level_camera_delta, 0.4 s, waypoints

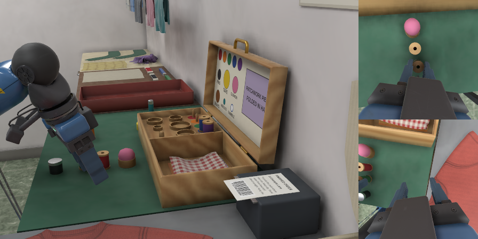R -177 324 703, 29 94 18, 51 0 -86, 60. L -246 370 898, 40 91 -2, -7 0 -100, 29. Base. Camera 1177, -1 31 95, 100 3 0

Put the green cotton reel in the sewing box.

R500500500 L509450505500503500471 B500500500
